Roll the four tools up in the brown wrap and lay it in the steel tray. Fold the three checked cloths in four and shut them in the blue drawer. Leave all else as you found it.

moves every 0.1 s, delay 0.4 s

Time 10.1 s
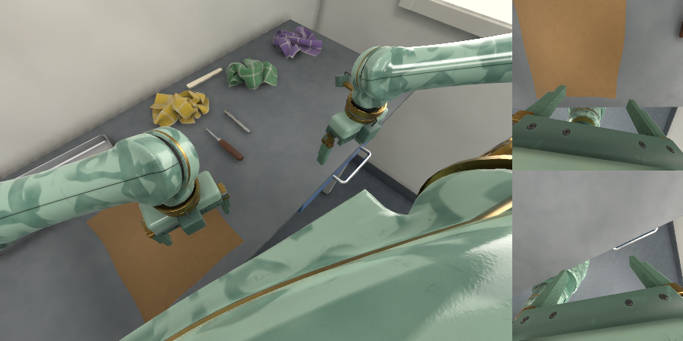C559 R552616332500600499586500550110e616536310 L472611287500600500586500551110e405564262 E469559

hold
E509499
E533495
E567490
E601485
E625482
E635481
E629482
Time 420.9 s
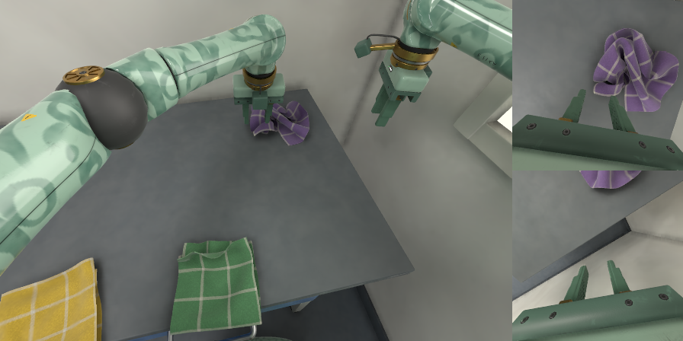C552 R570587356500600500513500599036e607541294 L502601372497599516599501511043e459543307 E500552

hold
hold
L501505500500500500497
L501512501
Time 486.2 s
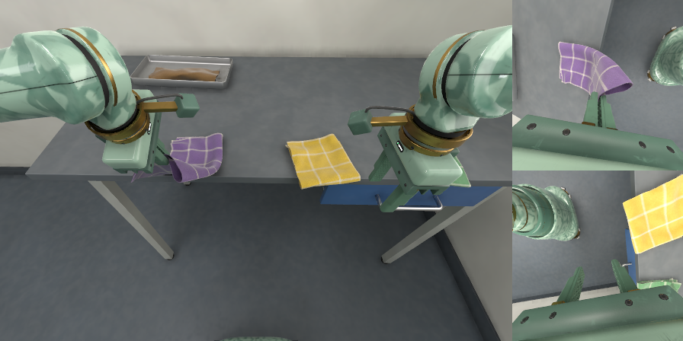C552 R554586304500600500500500600050e621518277 L458581322501594533500533406003e387538289 E500552

hold
hold
L501497494502500500500
L501494489504500500500
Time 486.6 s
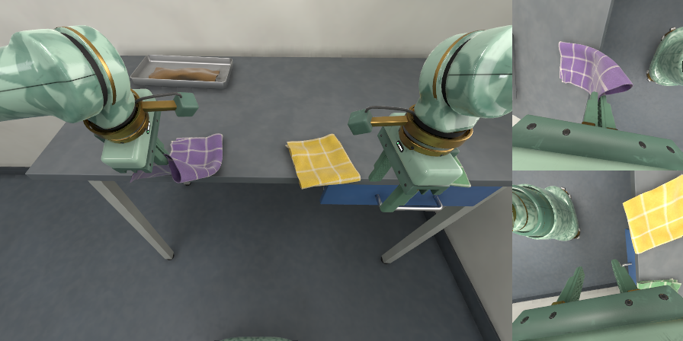C552 R554586304500600500500500600050e621518277 L458581322501594533500533406003e387538289 E500552

L501492486
L500493487502500500500
L500495492
L500497498498501501500
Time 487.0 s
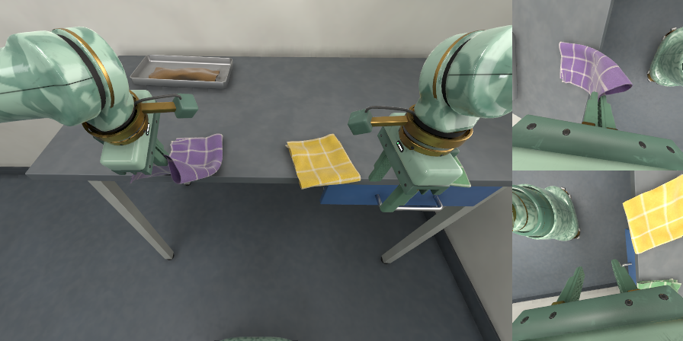C552 R554586304500600500500500600050e621518277 L458580321501594535500535406003e387538289 E500552

L500498506494501501500
L500499514491500500500
L500500521490499500500
L500502526489500500500
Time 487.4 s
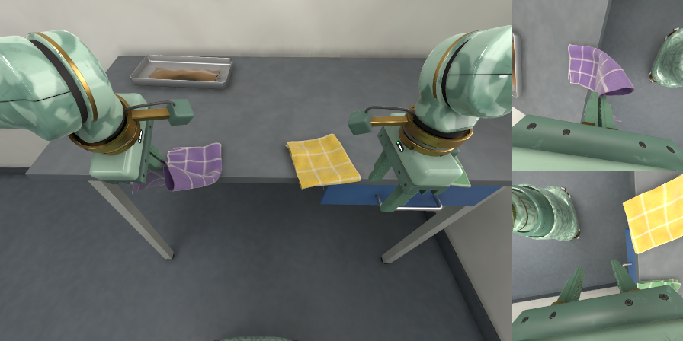C552 R554586304500600500500500600050e621518277 L458578317501593538500538407003e386535288 E500552

L500505528489500500500
L500508527489500500500
L500512526489500500500
L500515526489500500500
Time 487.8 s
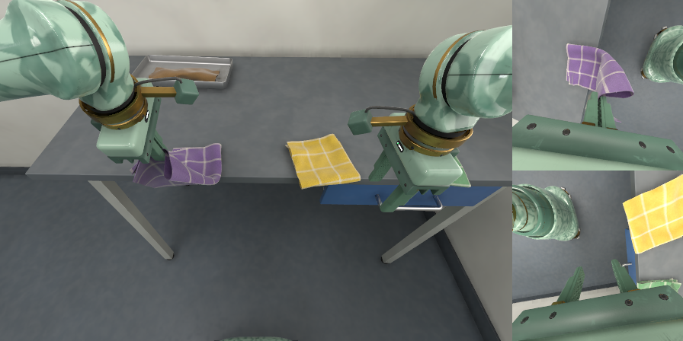C552 R555585304500600500500500600050e621518277 L458578324500597525499525403003e389535290 E500552

L500517525489500500500
L500520524489500500500
L500522523490500500500
L500523522491500501500
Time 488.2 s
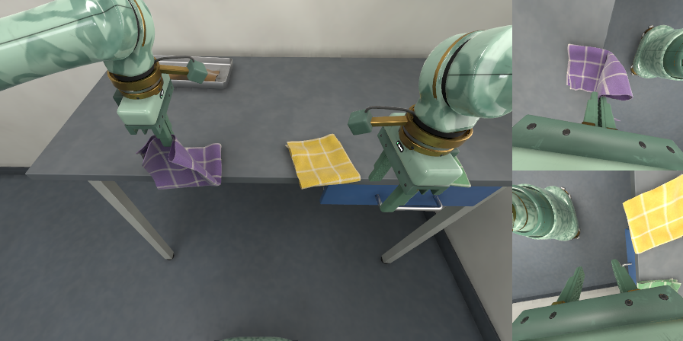C552 R554585304500600500500500600050e621518277 L458582335500600508499508400003e395536295 E500552

L500524520491500501500
L500524519491499500500
L500523518492499500500
L500521515494500501500
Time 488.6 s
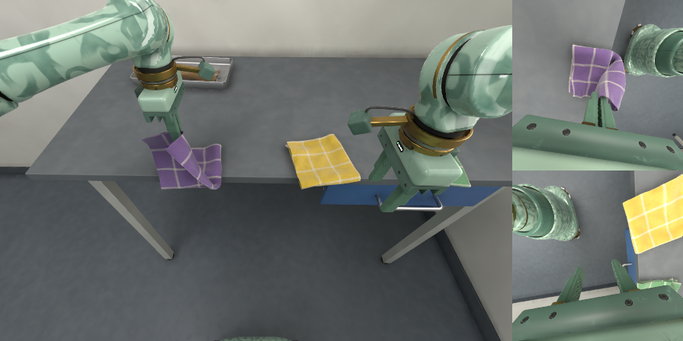C552 R554585304500600500500500600050e621518277 L458590345500600491499491400003e404540300 E500552

L500518512495500501500
L500514510496500501500
L500508505
L500503501
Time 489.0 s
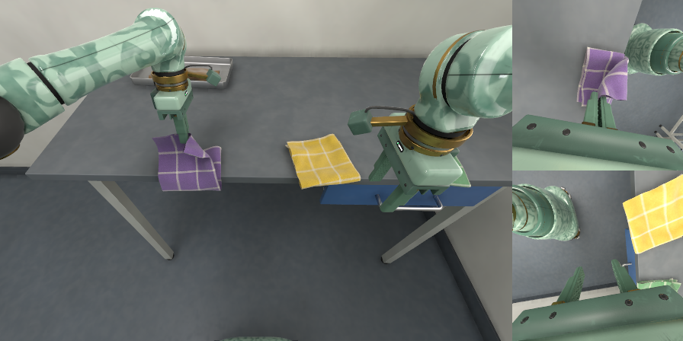C552 R554585304500600500500500600050e621518277 L458600353501597478499478403003e416545305 E500552

hold
hold
hold
hold
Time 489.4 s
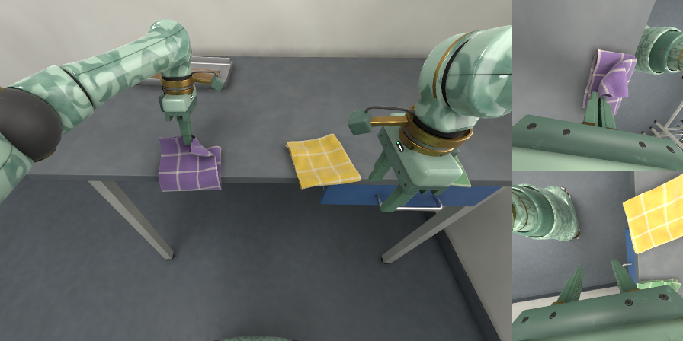C552 R554586304500600500499500600050e621518277 L458605356500596473499473404003e425548307 E500552

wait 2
L501507498502500499500
L501514496505500499500
L500517495506500500500
L500515495505500500500
L501512497504500500500
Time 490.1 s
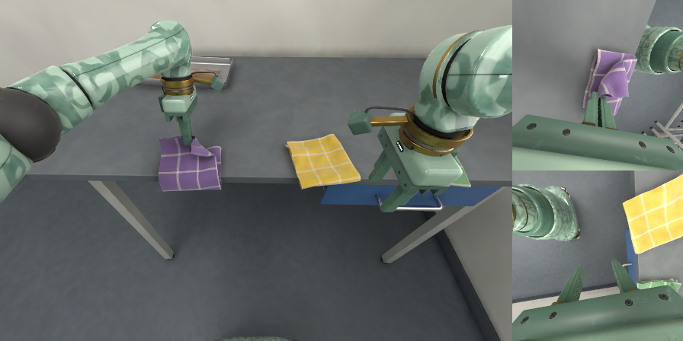C552 R554586304500600500500500600050e621518277 L458605356500596473499473404003e425548307 E500552

L500509498503500500500
L500504499
L500504499
L500504502
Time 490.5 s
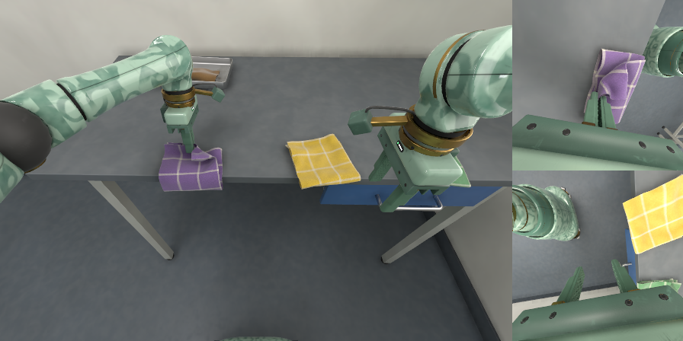C552 R555585304500600500500500600050e621518277 L458611355500598480499480402003e420552305 E500552

L500504506
L500504508
L499504509
L499503509
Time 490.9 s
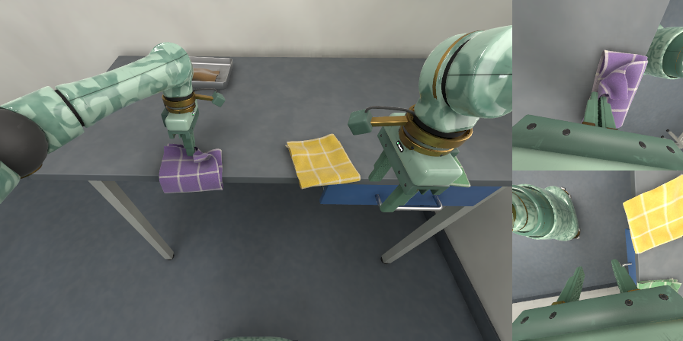C552 R554586304500600500500500600050e621519277 L458613355500599483499483401003e418554305 E500552

L499503509
L499503509
L499503508
L499503505501500500500
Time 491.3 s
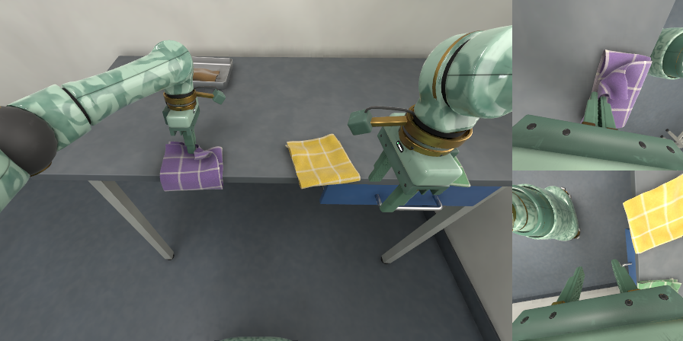C552 R554586304500600500500500600050e621519277 L459613357500598482499482402003e421553306 E500552

hold
hold
hold
hold
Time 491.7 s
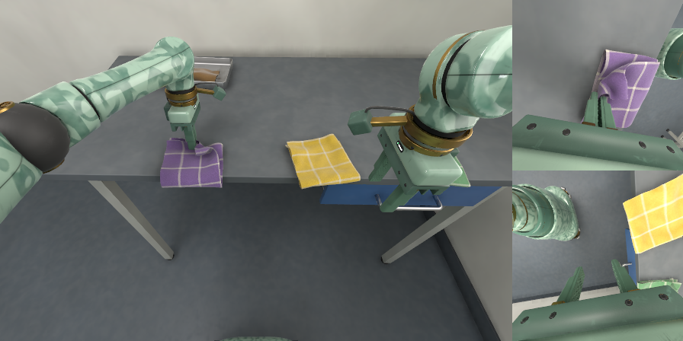C552 R554586304500600500500500600050e621518277 L458613361500598482499482402003e425553307 E500552

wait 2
L500498504500500500517
L500493508500500501527
L501492510502500500500
L503493510503500500500
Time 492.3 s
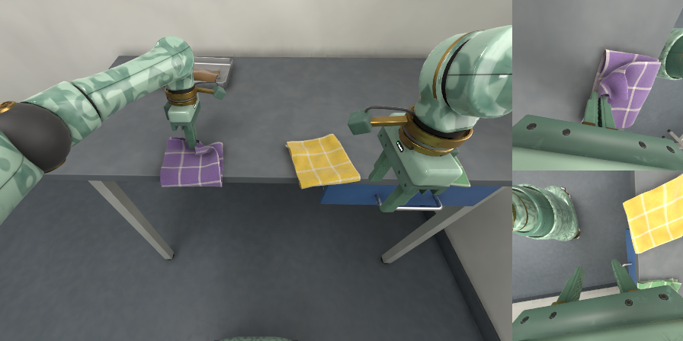C552 R554585304500600500500500600050e621518277 L458613361500599483499483401003e426553307 E500552

L504496512504500500500
L506497515505500500500
L508498516506500500500
L509497515507500500500
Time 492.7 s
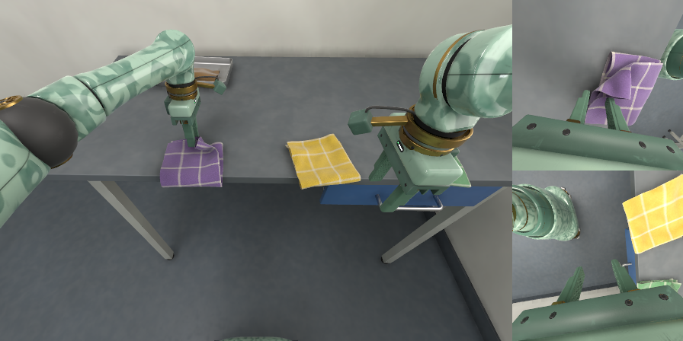C552 R554585304500600500500500600050e621518277 L459611364500599484499484401030e428552307 E500552

L508492511507500500500
L506485508506500500500
L502475502505500500500
L501470497504500500500
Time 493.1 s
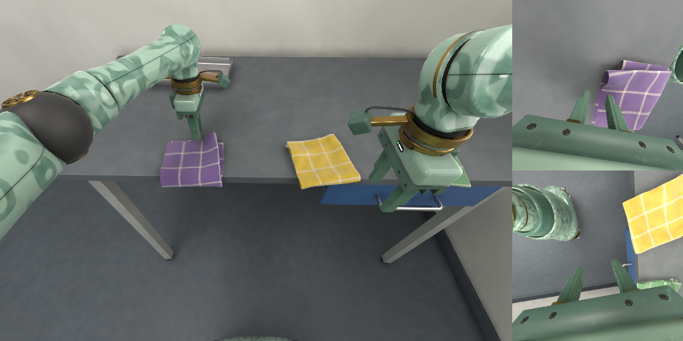C552 R554585304500600500500500600050e621518277 L461610370500600491499491400030e434550308 E500552

L499479496503500500500
L500492498
hold
hold
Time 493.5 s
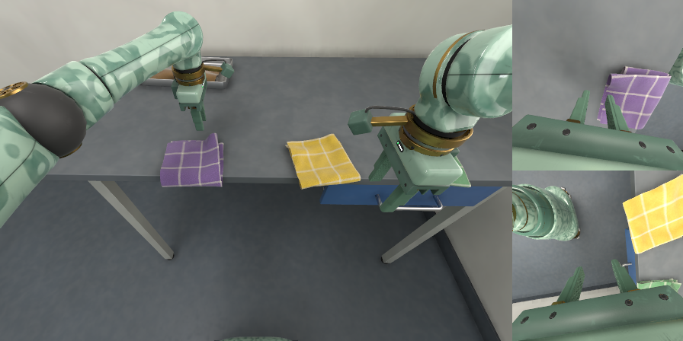C552 R554586304500600500500500600050e621518277 L463602373500600499499499400030e433548308 E500552

hold
B499496499
B495490499
L501499499 B491483500
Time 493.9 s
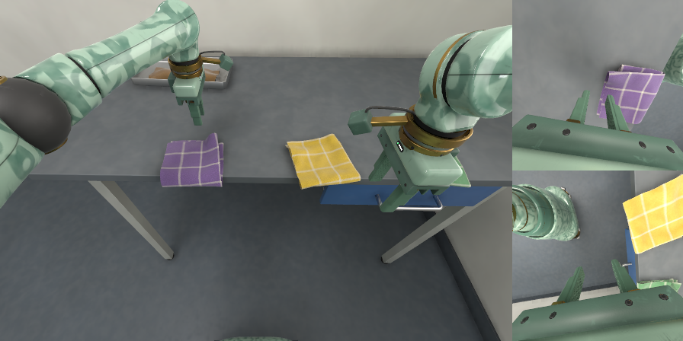C552 R554586304500600500500500600050e621518277 L464599372500600501499501400030e429546308 E500552

B488477500
B485471500
B482465500
B479461500
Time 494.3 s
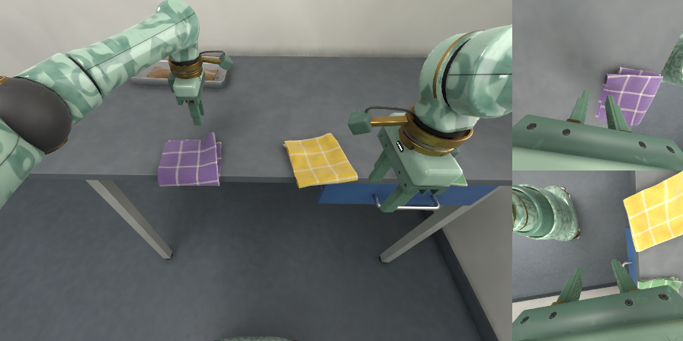C552 R555586304500600499500501600050e621518277 L464599372500600500499500400030e429546308 E500552

B477457500
B476454500
B475453500
B475454500
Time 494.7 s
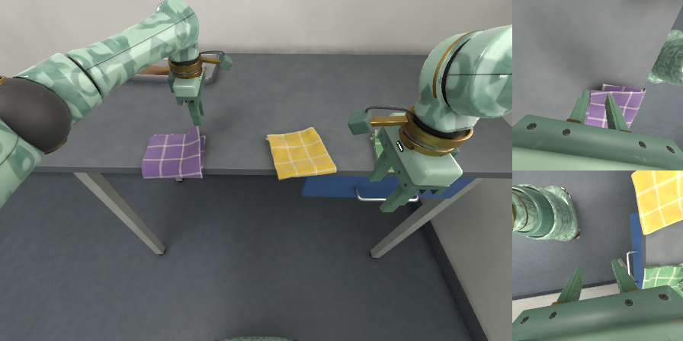C552 R555585304500600500500500600050e619518278 L464599372500600500499500400030e428546309 E500552

B476455500
B477456500
B479459500
B481464500
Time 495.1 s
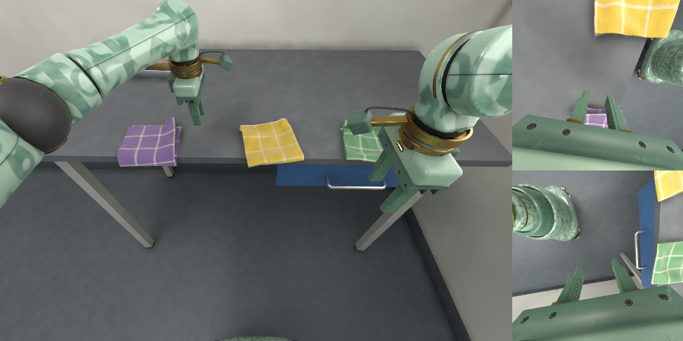C552 R554586304500600500500500600050e618518278 L463599372500600501499501400030e427546309 E500552

B484470500
B487475500
B491482500
B494489500
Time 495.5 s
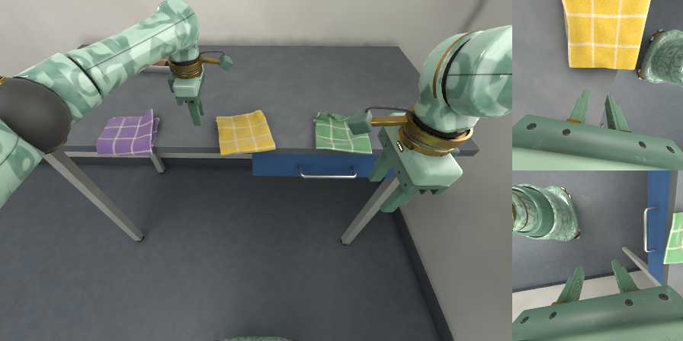C552 R554586304500600500500500600050e619518278 L463599372500600501499501400030e427546309 E500552

hold
hold
hold
hold
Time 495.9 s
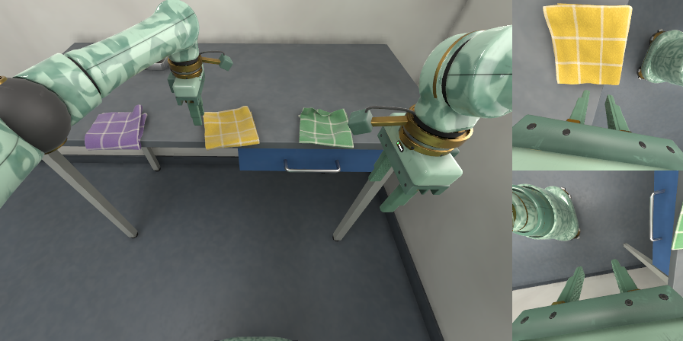C552 R554586304500600500500500600050e620518277 L463599372500600501499501400030e428546309 E500552

hold
hold
hold
R498506507505500500500 L503501498507500501500
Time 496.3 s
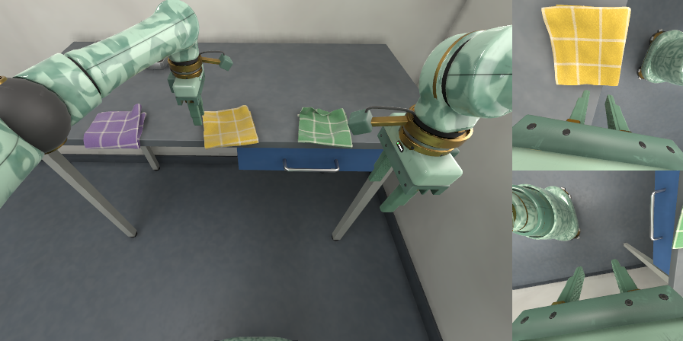C552 R555586304500600500500500600050e621518277 L463599372500600501499501400030e429546308 E500552

R496513514509500500497 L507503495514499501503
R494517518512500500500 L509504493518499501500
R494517520513500500500 L509504492518499500500
R495518520513501500500 L509503493518499500500
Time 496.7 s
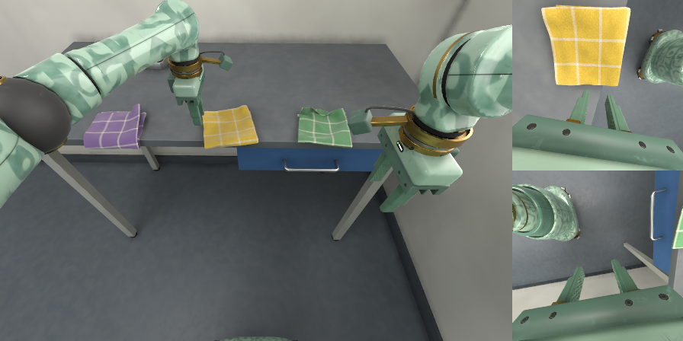C552 R554586304500600500500500600050e621518277 L464599372500600501499501400030e429546308 E500552

R495518520513501500500 L509503493518499501503
R494518520514500500500 L509503493517499501500
R494517520514500500497 L509503493517499501500
R494517520514500500500 L509503493518499501500
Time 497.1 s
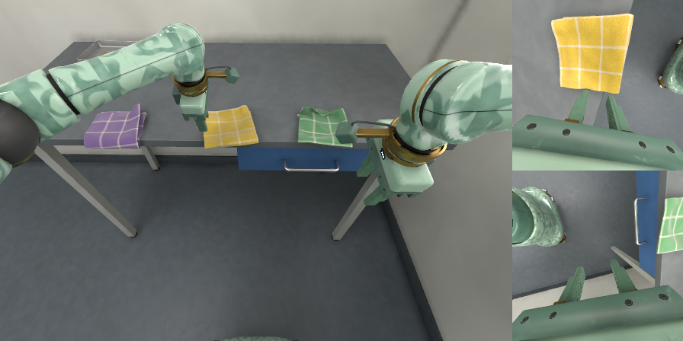C552 R552593312500599516499484599047e620522280 L467600370498596527501527404033e418549305 E500552

R494517520513501500500 L509503493518499501500
R495517519513501500500 L509503493517499501500
R495517519514500500500 L509503494518499501504
R495517519514500500500 L508503494518499501500
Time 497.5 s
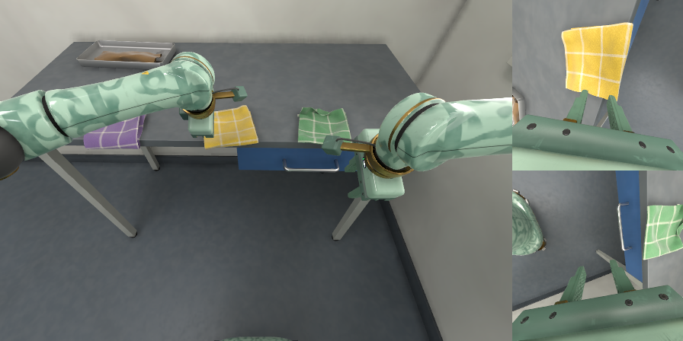C552 R550600321501594534500466594044e618528283 L471602367496586550502550414036e412553302 E500552

R495517519513500500497 L508503494518499501500
R495517519513500500500 L508504494518499501500
R495518519514500500500 L509505494518499501500
R496518518514500500500 L509505494518499501500e509517497
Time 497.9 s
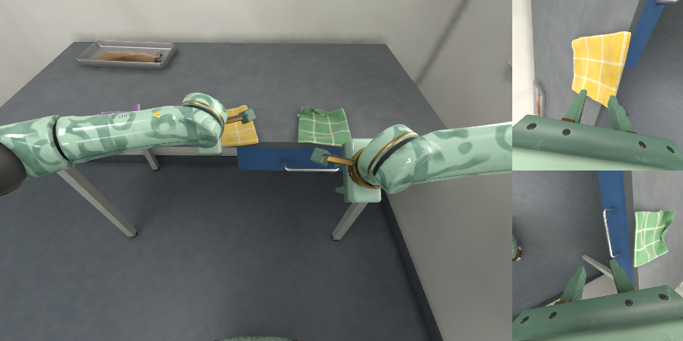C552 R548608329501586551500449586044e615535287 L474603365493570571503571430040e411558301 E500552

R496518518513500500500 L508505494518499501504e510517496
R496517517513500500500 L507505495518499501500e511518495
R496517517513500500497 L506505495518499501505e512520494
R496518516511500500500 L507505494518499501500e514520494
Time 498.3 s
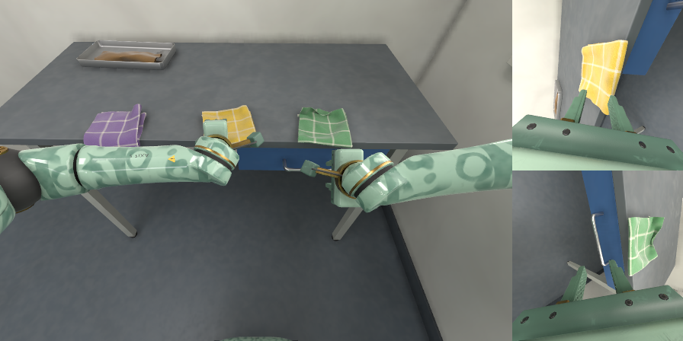C552 R546615337501575566501434575041e612544290 L478605363491550586503586450040e413566299 E500552

R496518516509500500500 L507506495518499501500e516520494
R497517514 L507507496519499502500e517519493
R497516512 L505509496517499501503e517518493
R497514511 L504512498511499501500
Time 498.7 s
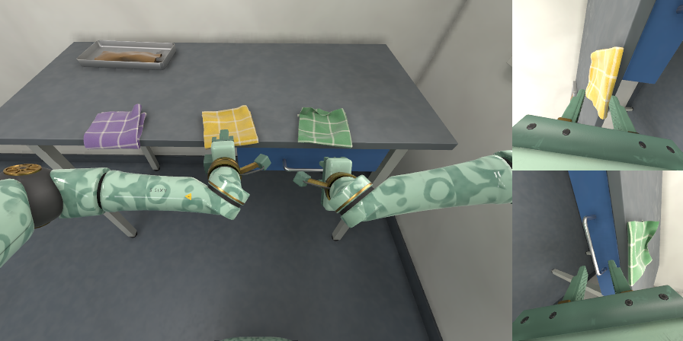C552 R544623344501562578501422562038e608553291 L480607361489526596502596474045e417573297 E500552

R498512509 L504514500
R499507505 L502510500501500500500
hold
hold
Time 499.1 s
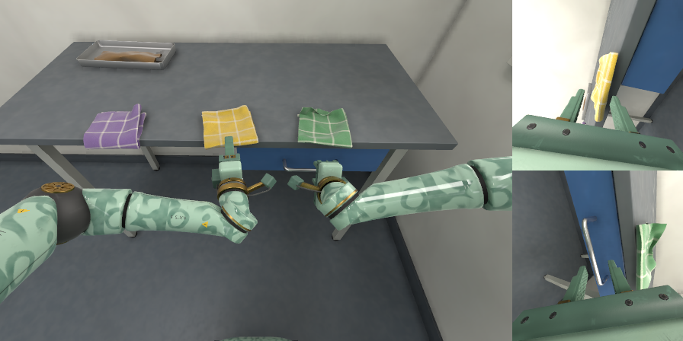C552 R543630350501557582501418557038e603559293 L483611359487502599500600498048e424581294 E500552

hold
hold
hold
R500505505 L500499507
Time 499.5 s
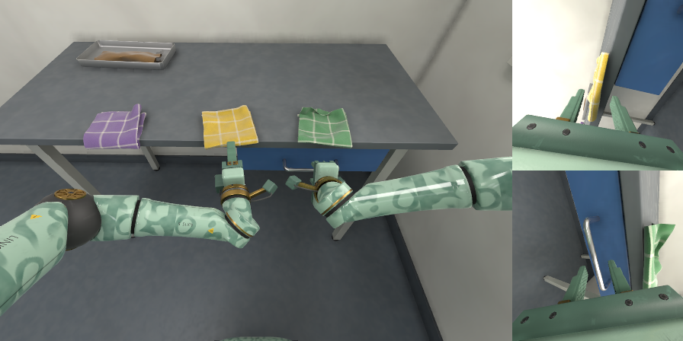C552 R542632352501557582501418557038e601561293 L484614359487500599500600500048e427583293 E500552

R501511510e492502504 L499499513500500500494
R501513514 L499499516
R500511514500500500497 L499499514500500500494
R500509512 L499499510
R500507510500500500495 L499500506500500500486
R500504507 L499501503
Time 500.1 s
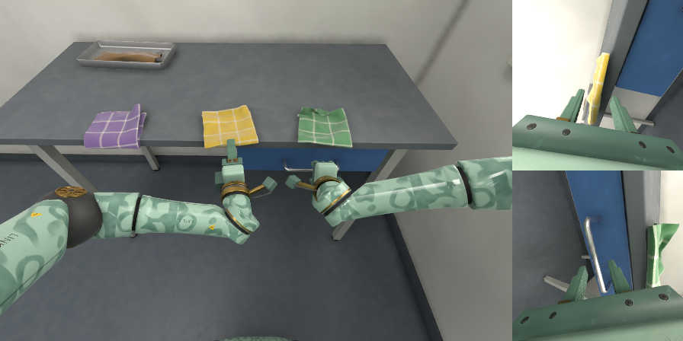C552 R542635354501558582501418558038e599561294 L483614362487500599500600500042e427582294 E500552

R500502504500500500488 L500501501500500500478
L500501499
L500501499
R500499500
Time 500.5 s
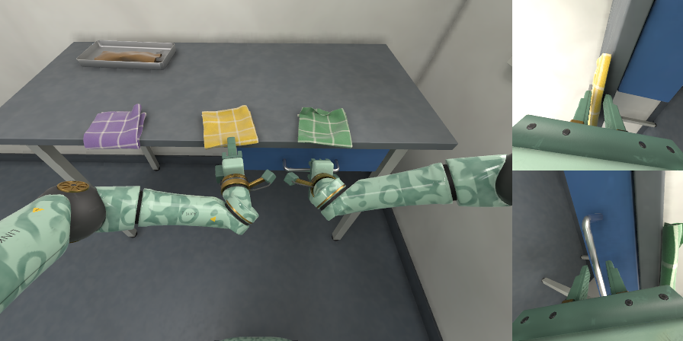C552 R542639360502558582501418558030e596563295 L483614367487500599500600500022e429581295 E500552

hold
R500499500500500500482 L500500499
hold
hold
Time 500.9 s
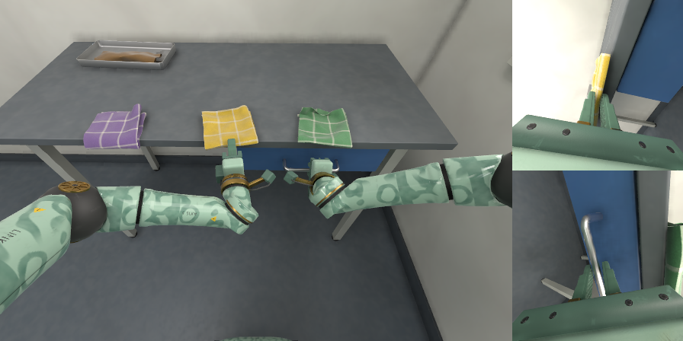C552 R542640361502558582501418558018e595563296 L483615367487500599500600500011e429581295 E500552

hold
hold
hold
hold
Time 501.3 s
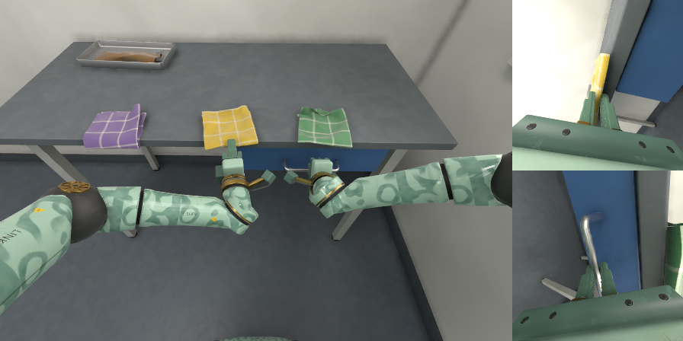C552 R542640361502558582501418558012e595563296 L483615367487500599500600500011e429581295 E500552

hold
L500498499496500500500
L500496498492500499500e493490505
L500493498488500498500
L500491497485500498500
L500490496483500498500
L500490495483500498500
R500499498 L501490495484500498500
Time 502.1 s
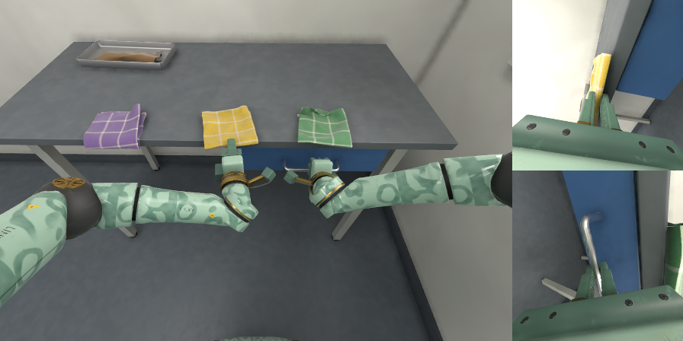C552 R542640361502558582501418558012e595563296 L483614366487507599501600493009e428580295 E500552

R500499496 L501490495484500498500
R500499493 L500490496483500498500e495485506
R500499490 L500490496484500498500e496485506
R500500486 L501493497490500499500e499491504
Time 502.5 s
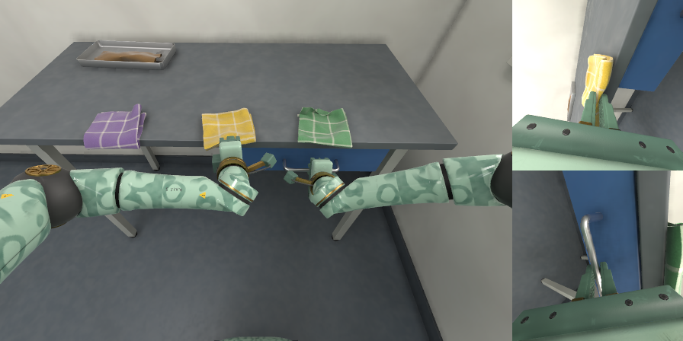C552 R542640361502558582501418558012e595563296 L483610365488531594504595469008e423574298 E500552

R500500483 L500497498
R500500478
R500500475e507503495
R500500472e507504494
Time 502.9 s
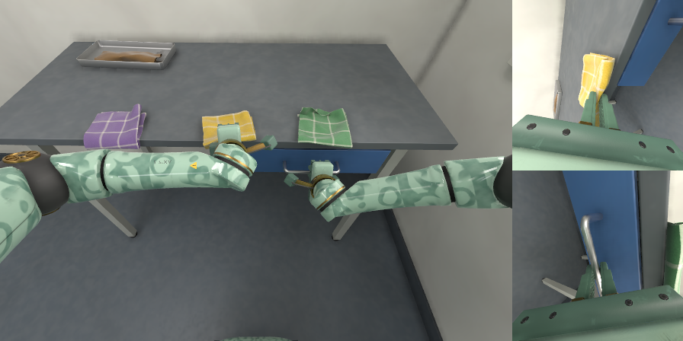C552 R542640358502558582501418558012e596563295 L483607363489552585507585449008e420569299 E500552

R500500471e508506492
R500500469e508507491
R500500469e507508492
R500500469e507508491
